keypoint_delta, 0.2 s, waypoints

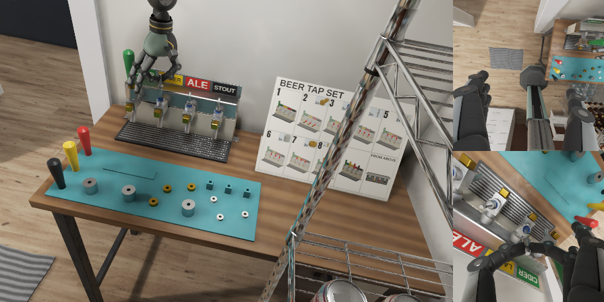R -141 451 794, -4 100 -4, -82 -6 -57, 2, tips 0 -13 128, 23 78 145, 0 7 130, -23 79 145. L -573 128 760, 0 100 0, 98 0 -17, 126, tips 0 76 145, 23 -74 147, 0 -74 147, -23 -74 147. Base. Camera 671, 8 66 75, 99 -12 0

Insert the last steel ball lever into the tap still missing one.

R500509501496499497503500502t500506496i500500500m500490494r500500500 L500500500 B500500500
